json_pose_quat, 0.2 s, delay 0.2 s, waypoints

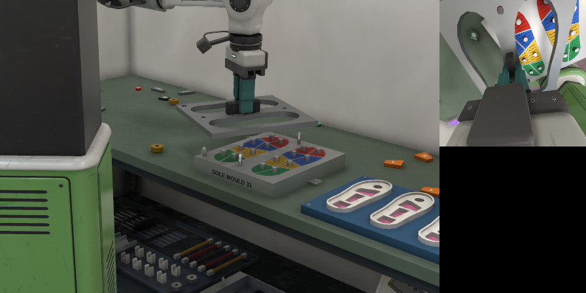R 472 -303 117, 1 0 -100, -92 -39 -1, 15. Base. Camera -972 -242 531, 94 -1 -33, 0 -100 1
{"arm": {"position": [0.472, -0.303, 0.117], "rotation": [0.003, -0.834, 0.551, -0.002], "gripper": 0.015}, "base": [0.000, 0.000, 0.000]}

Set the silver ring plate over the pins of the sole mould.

{"arm": {"position": [0.414, -0.348, 0.110], "rotation": [0.002, -0.915, 0.403, 0.000], "gripper": 0.000}, "base": [0.000, 0.000, 0.001]}
